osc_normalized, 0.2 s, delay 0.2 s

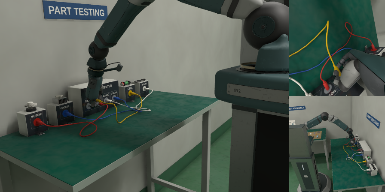R 116 -655 869, -51 -48 -71, 75 16 -64, 0, tips 17 36 106, 18 57 108, 6 45 63. Base. Camera 734 239 1148, -69 -69 -24, -70 71 -3

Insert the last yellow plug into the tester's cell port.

[0.005, -0.069, -0.061, 0.022, -0.011, -0.034, 1.00, 0.000, 0.000, 0.000, 0.000, 0.000, 0.000, 0.000, 0.000, 0.000, 0.000, 0.000, 0.000]
